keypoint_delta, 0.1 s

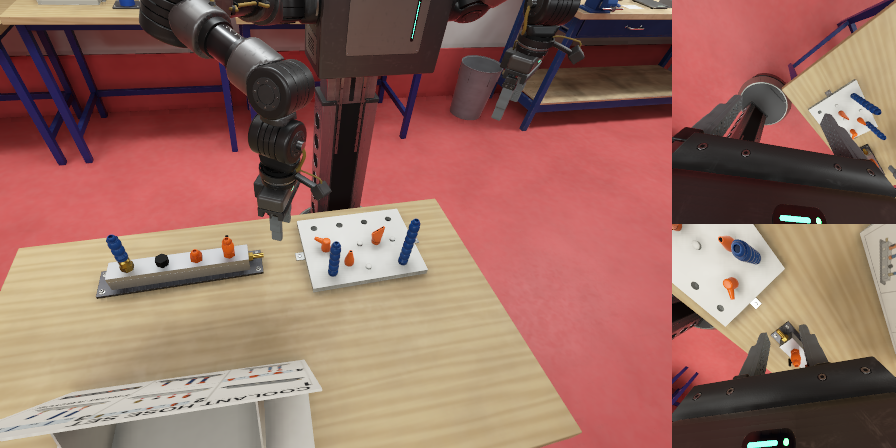R -68 546 512, 0 100 0, -22 0 -98, 42. L 430 391 792, 0 100 0, -60 0 -80, 110. Base. Camera 729, 6 72 69, 100 -8 0

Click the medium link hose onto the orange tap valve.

R560504505493500502506500500 L501500500499500500499500500 B500500500
